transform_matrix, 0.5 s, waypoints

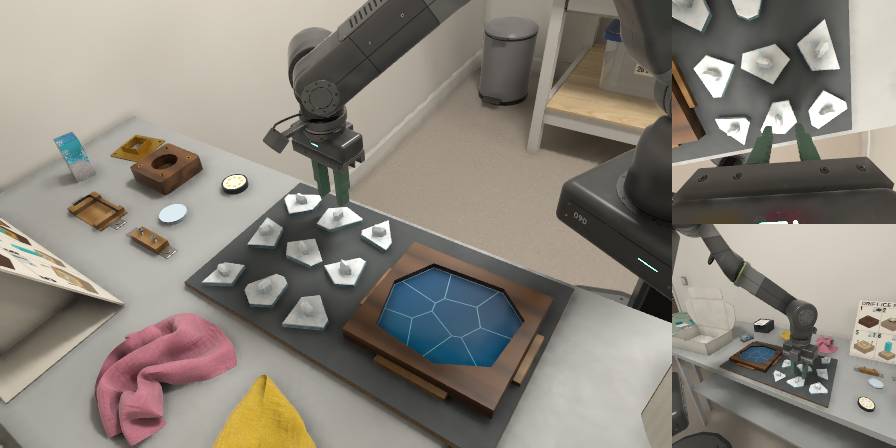R 531 -271 866, 0 0 -100, 32 -95 0, 32. Base. Camera 787 331 1386, -29 -68 -67, -88 47 -10
matrix: 0.949 0.316 0.001 0.531 0.316 -0.949 0.002 -0.271 0.001 -0.002 -1.000 0.866; gripper: 0.032
base: 0.000 0.000 0.000

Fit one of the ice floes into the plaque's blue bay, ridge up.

matrix: 0.949 0.316 0.001 0.531 0.316 -0.949 0.002 -0.262 0.001 -0.002 -1.000 0.855
